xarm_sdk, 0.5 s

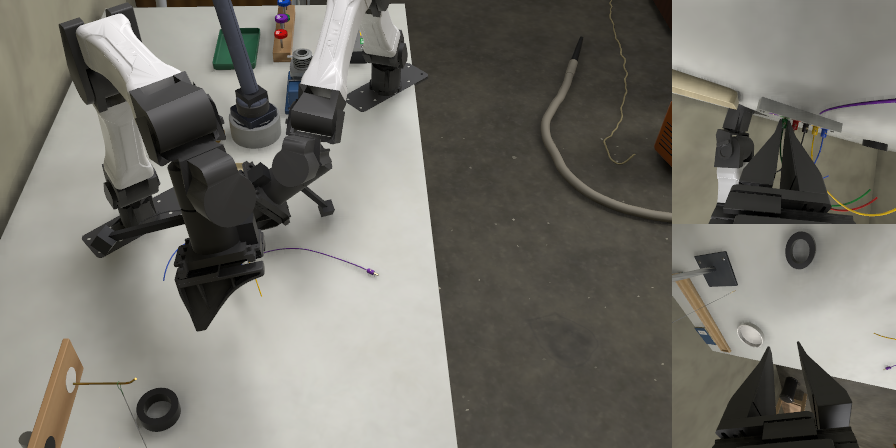R 455 -396 1000, 37 -9 -93, -76 55 -36, 34. L 231 -187 828, -41 -70 -58, 89 -45 -8, 7. Camera 974 -610 1701, -54 45 -72, 66 76 -2
right.set_servo_cartesian([454.6, -396.2, 1000.4, -159.0, 7.6, -123.2])
right.set_gripper_position(381)
left.set_servo_cartesian([230.9, -187.4, 828.5, -172.2, 54.1, 69.5])
left.set_gripper_position(74)

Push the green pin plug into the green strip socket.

right.set_servo_cartesian([454.6, -396.1, 1000.3, -159.0, 7.5, -123.1])
left.set_servo_cartesian([232.0, -187.8, 827.0, -174.0, 53.5, 68.4])
left.set_gripper_position(244)
